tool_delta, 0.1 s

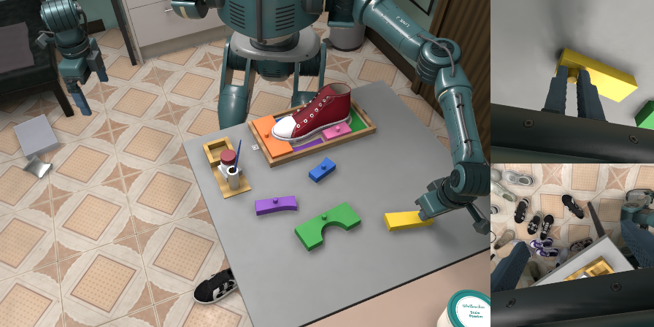R -399 666 779, 0 100 0, 12 0 99, 110. L 383 879 546, -8 97 25, -94 1 -33, 13. Base. Camera 1647, -4 77 63, 100 6 0

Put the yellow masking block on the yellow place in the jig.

L500500500500500500487 B500500500
